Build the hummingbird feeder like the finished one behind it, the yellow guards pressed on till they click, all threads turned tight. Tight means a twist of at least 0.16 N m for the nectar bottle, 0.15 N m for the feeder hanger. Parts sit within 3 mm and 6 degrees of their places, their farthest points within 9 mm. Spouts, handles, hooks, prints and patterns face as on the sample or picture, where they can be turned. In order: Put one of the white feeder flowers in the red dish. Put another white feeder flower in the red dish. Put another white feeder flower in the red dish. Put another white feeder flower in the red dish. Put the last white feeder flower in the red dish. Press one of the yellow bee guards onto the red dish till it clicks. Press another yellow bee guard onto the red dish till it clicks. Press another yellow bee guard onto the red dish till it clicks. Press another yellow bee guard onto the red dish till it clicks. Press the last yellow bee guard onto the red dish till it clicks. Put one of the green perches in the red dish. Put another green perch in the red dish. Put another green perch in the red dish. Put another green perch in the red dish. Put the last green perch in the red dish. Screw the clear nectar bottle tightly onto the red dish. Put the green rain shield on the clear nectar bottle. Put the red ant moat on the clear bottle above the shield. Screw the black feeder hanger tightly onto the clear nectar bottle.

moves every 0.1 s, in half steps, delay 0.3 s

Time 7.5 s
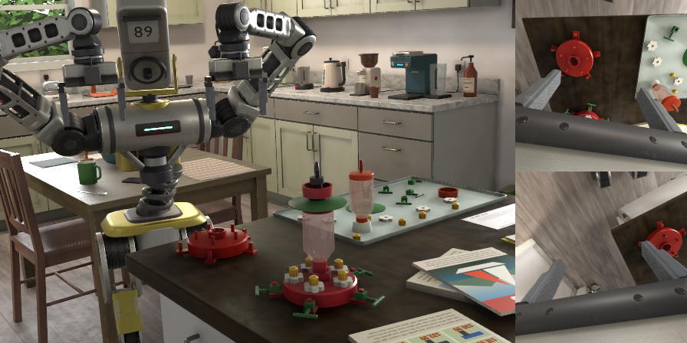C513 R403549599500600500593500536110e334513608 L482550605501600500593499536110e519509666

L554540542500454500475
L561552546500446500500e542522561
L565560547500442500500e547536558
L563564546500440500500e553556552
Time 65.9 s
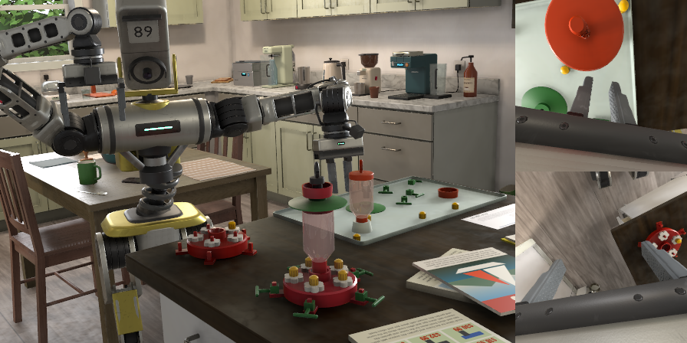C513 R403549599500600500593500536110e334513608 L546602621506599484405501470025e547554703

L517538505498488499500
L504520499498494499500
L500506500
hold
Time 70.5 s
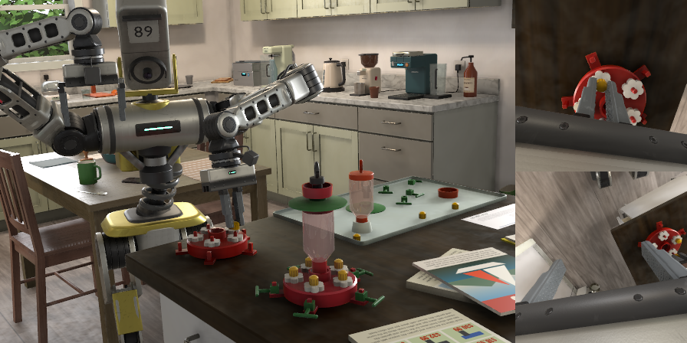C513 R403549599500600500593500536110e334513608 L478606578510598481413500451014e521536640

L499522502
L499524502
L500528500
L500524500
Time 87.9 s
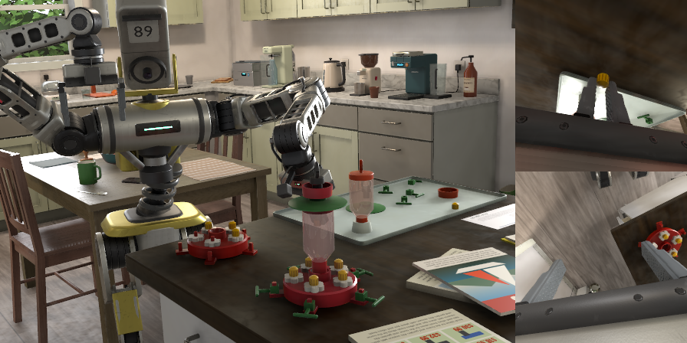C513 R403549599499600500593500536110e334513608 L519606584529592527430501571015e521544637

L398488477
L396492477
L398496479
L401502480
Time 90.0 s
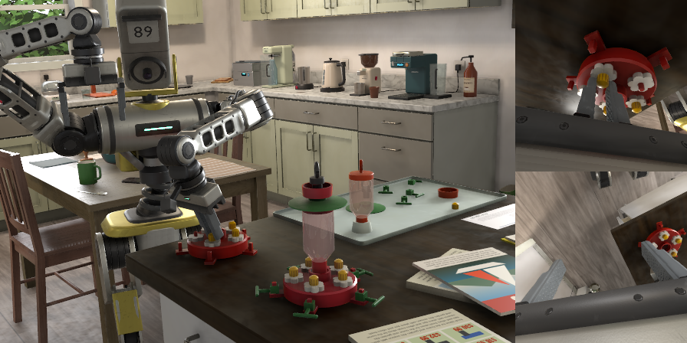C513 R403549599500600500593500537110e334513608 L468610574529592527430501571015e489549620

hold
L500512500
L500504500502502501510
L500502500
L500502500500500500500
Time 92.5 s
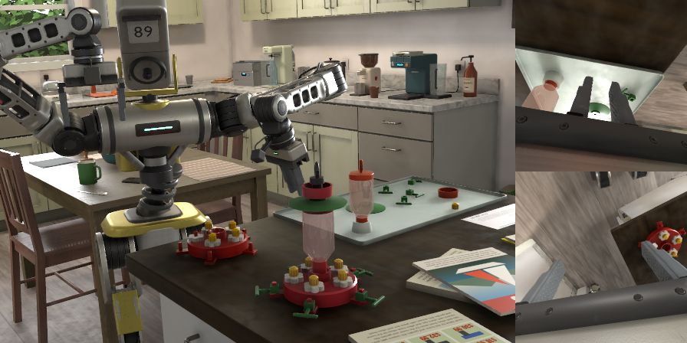C513 R403549599500600500593500536110e334513608 L520598617526595518446499584025e541540670

L600500543499508502500e513526579
L601500539499508502500e507524567
L603500533498510501500e503526557
L604502530498510501500
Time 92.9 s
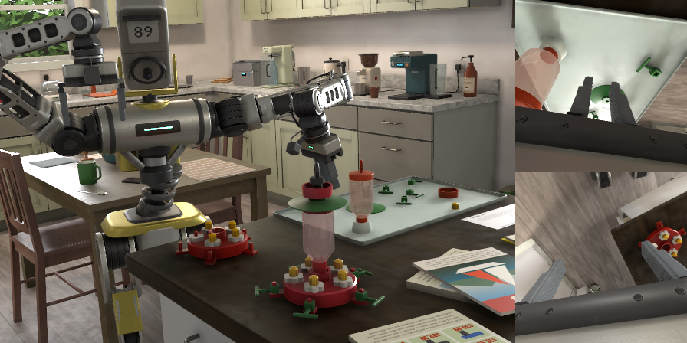C513 R403549599500600500593500537110e334513608 L542598628525596515452499588025e547547690

L606500524499510502500
L607500520499510502500
L608500516498510501500
L609502514498510501500
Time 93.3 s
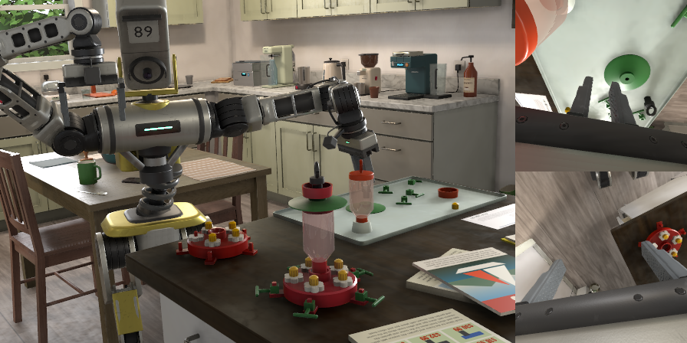C513 R403549599500600500593500536110e334513608 L565598635524596512459499591025e547552700

L607506512499510502500
L607510512499510502500
L605518511498510501500e501488463
L603528511498510501500
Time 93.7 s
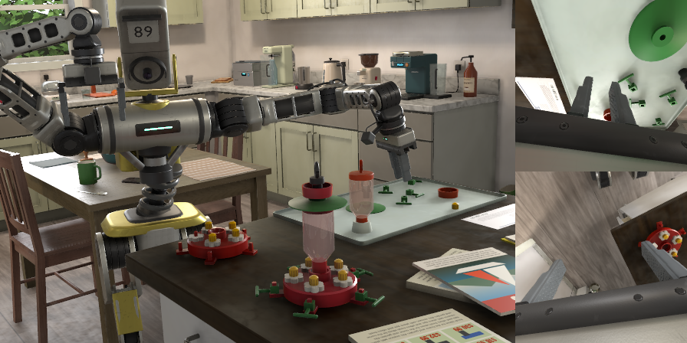C513 R403549599500600500593500536110e334513608 L588599639522597510466499594025e547553699

L592540507498508499500
L574554506498508499500
L546552501498508499500
L520540498
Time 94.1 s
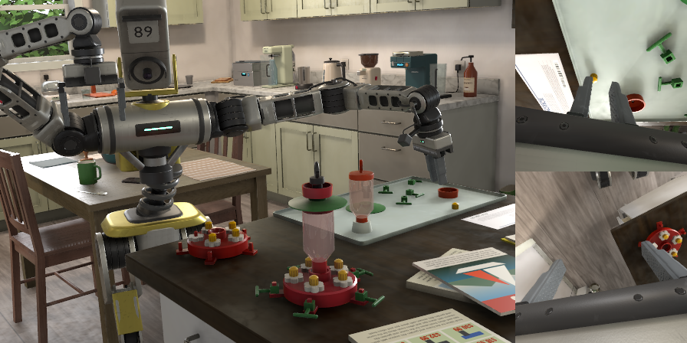C513 R403549599500600500593500536110e334513608 L610605642520598507472499596025e547552689

L504522495498502499500
hold
hold
L501500498
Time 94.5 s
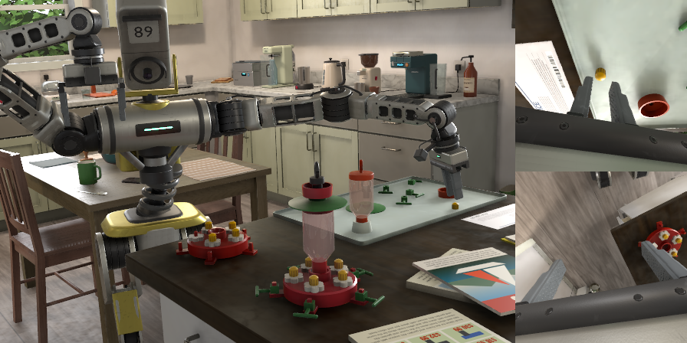C513 R403549599500600500593500536110e334513608 L616614642520598505475500597025e547556683

hold
hold
L501512498
L501522498499500502500
L501526498
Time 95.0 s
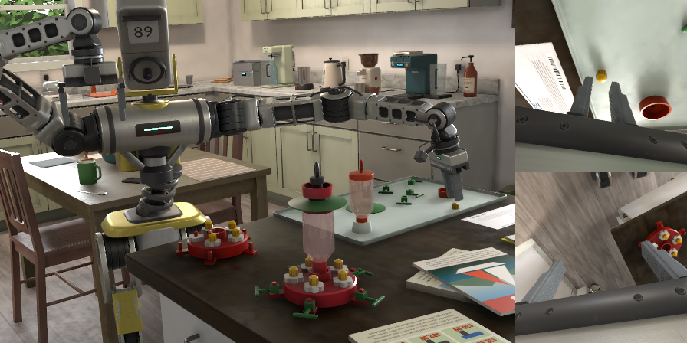C513 R403549599500600500593500536110e334513608 L616614642521598505476500597025e547556683

L500524500
hold
L500504500
hold
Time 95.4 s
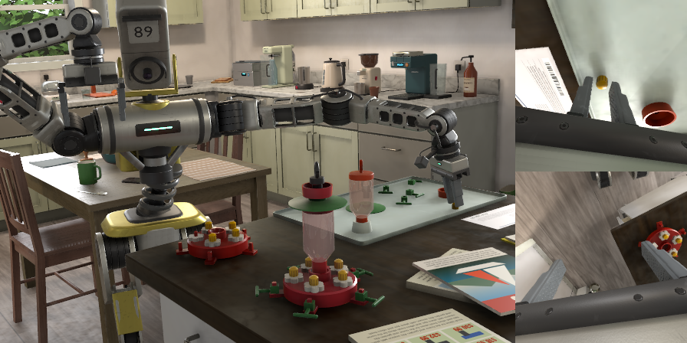C513 R403549599500600500593500536110e334513608 L617619642520598505476500597025e547558681

L500500500500500500482
hold
hold
hold
hold
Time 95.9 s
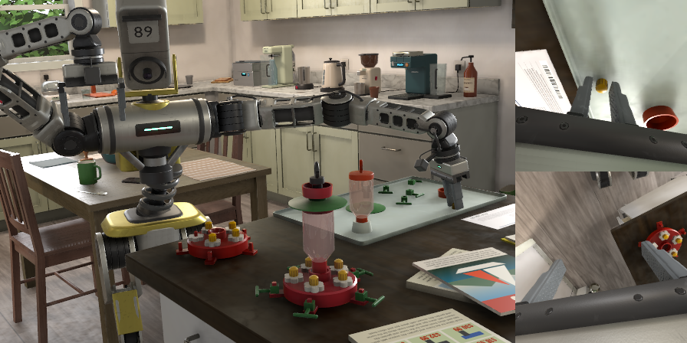C513 R403549599500600500593500536110e334513608 L617619642520598505476500597015e547558681

hold
L496486501
L486472498
L461466497
L437468495
L418472494
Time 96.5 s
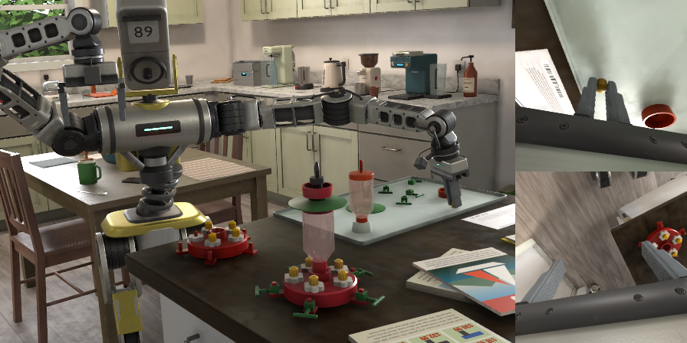C513 R403549599500600500593500536110e334513608 L615616642520598505476500597015e548557683

L402478491
L394484491
L392486492501500502500
L392488492
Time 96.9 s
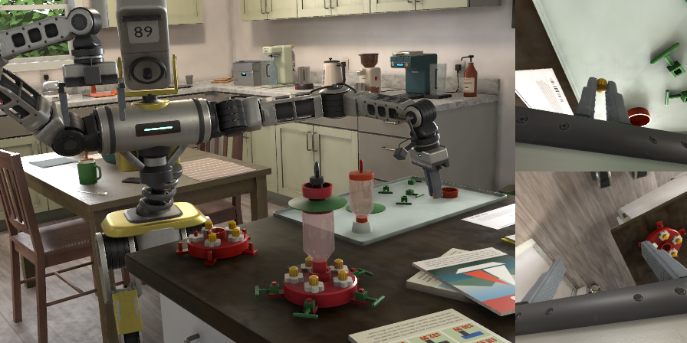C513 R403549599499600500593500536110e334513608 L598610640521598505476501597015e548555698

L394492493
L392494490
L391494488
L392494484e500490492
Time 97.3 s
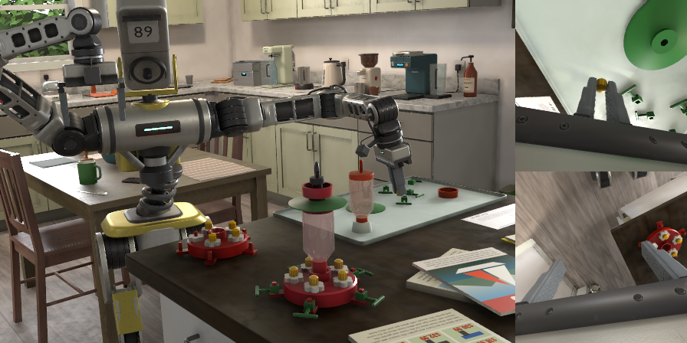C513 R403549599499600500593500536110e334513608 L575608639521598505476500597015e547558706

L393494480e503480478
L394492476e504476466
L395492474e503470455
L396494470
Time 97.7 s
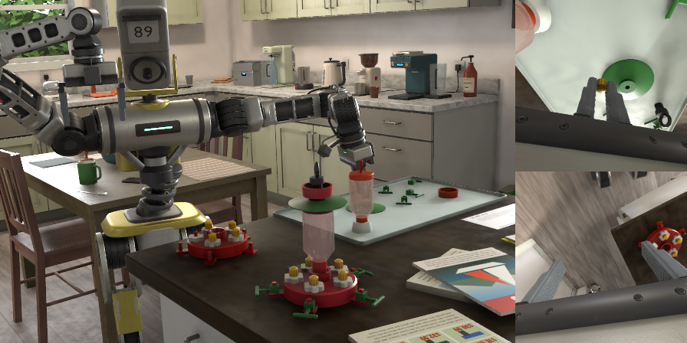C513 R403549599499600500593500536110e334513608 L552606635521598505475500597015e547556705

L398494465
L402494459
L402492458
L403492454
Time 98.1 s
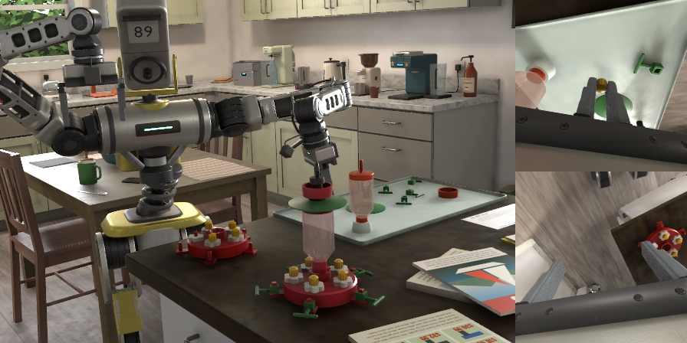C513 R403549599499600500593500536110e334513608 L529604629521598505476500597015e547549692

L405494448e469462403
L408494445e459464402
L411492442e453472406
L414492440e446480408
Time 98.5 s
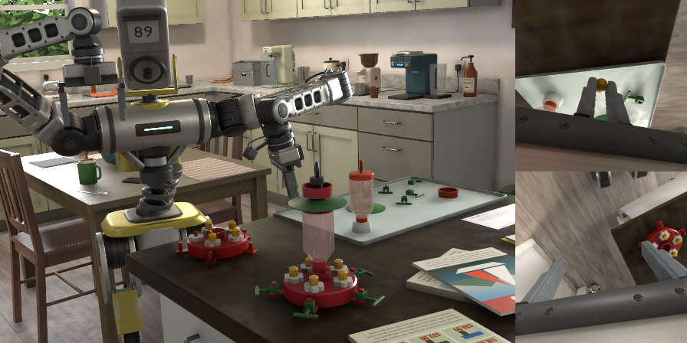C513 R403549599499600500593500536110e334513608 L508603619520598505476500597015e542541671

L414492438e439484412
L415494436e433490417
L415496434e430498422
L415498434e425500429
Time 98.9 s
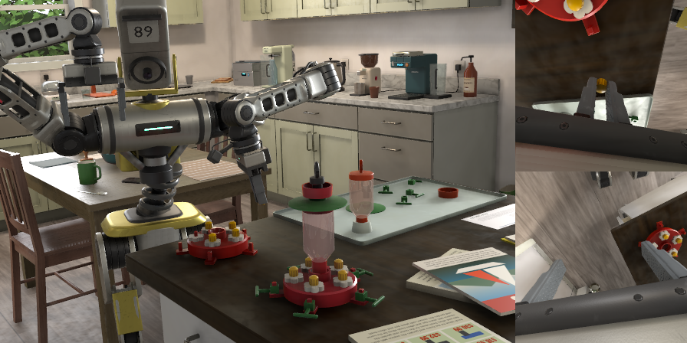C513 R403549599499600500593500536110e334513608 L488601605520598505476500597015e530536650

L415502436e419500436
L418508439
L425514444
L444520456
